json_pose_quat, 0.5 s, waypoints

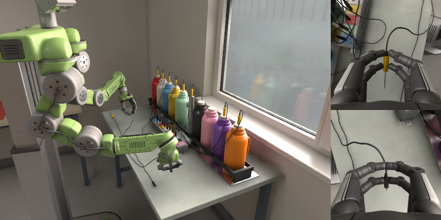R 483 -134 76, 19 50 -85, 98 -10 15, 0, tips 19 -5 130, 18 5 130, -18 10 129, -18 -10 129. L 367 458 116, 25 -39 -89, -93 -35 -10, 4, tips 19 11 144, 18 -9 144, -18 -12 145, -18 13 145. Base. Camera 234 -1089 791, 22 89 -39, 97 -24 -1
{"right": {"position": [0.483, -0.134, 0.076], "rotation": [0.124, -0.700, -0.658, -0.249], "gripper": 0.000, "thumb": [0.019, -0.005, 0.130], "index": [0.018, 0.005, 0.130], "middle": [-0.018, 0.010, 0.129], "ring": [-0.018, -0.010, 0.129]}, "left": {"position": [0.367, 0.458, 0.116], "rotation": [0.091, 0.792, -0.561, 0.221], "gripper": 0.004, "thumb": [0.019, 0.011, 0.144], "index": [0.018, -0.009, 0.144], "middle": [-0.018, -0.012, 0.145], "ring": [-0.018, 0.013, 0.145]}, "base": [0.000, 0.000, 0.000]}

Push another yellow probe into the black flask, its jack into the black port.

{"right": {"position": [0.577, -0.107, 0.141], "rotation": [0.232, -0.693, -0.495, -0.469], "thumb": [0.019, 0.014, 0.113], "index": [0.018, -0.025, 0.102], "middle": [-0.018, -0.020, 0.103], "ring": [-0.018, 0.020, 0.103]}, "left": {"position": [0.486, 0.352, 0.205], "rotation": [0.174, 0.764, -0.452, 0.426], "gripper": 0.002, "index": [0.018, -0.008, 0.143], "middle": [-0.018, -0.007, 0.143], "ring": [-0.018, 0.007, 0.143]}}
